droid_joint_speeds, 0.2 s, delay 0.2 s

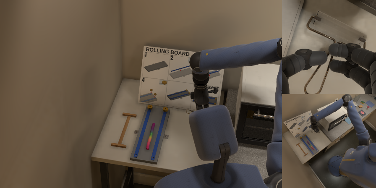R joints 120 21 -133 96 -61 25 -22, 812 -158 43, -4 -8 -100, -100 -3 4, 2, tips 0 -14 159, 15 8 159, -15 12 161. Torso joints 636. Base. Camera -790 327 1527, 77 -9 -63, -12 -99 0

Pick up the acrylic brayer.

[-0.01, -0.04, 0.27, -0.03, -0.25, 0.05, 0.38, 1.00, 0.000, 0.011, -0.002, 0.000, -0.014, -0.004, 0.000, -0.008, -0.007, 0.009, 0.000, 0.000, 0.00]
